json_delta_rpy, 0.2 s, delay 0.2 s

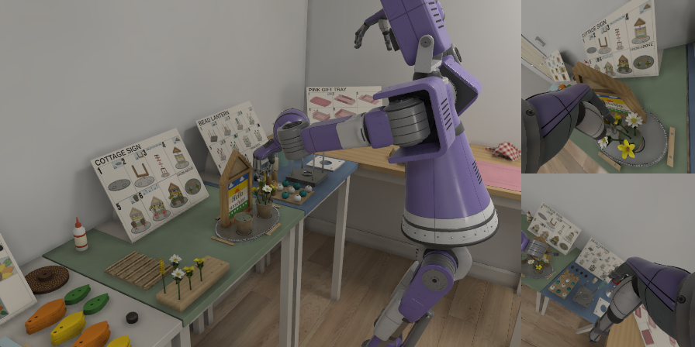R 301 -383 588, 0 0 -100, 100 0 0, 96, tips 15 -12 123, 21 106 124, 4 106 125, -13 107 122. L 535 -21 169, 0 -1 -100, -69 -72 1, 3, tips 16 -37 125, 21 -55 126, 5 -54 126, -10 -40 66. Base. Camera -223 1258 799, 48 -79 -39, -86 -52 0

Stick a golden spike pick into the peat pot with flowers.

{"left": {"position": {"x": 0.0, "y": -0.1, "z": -3.4}, "rotation": {"roll": -0.1, "pitch": 0.2, "yaw": 0.0}, "grip": 0.00}}
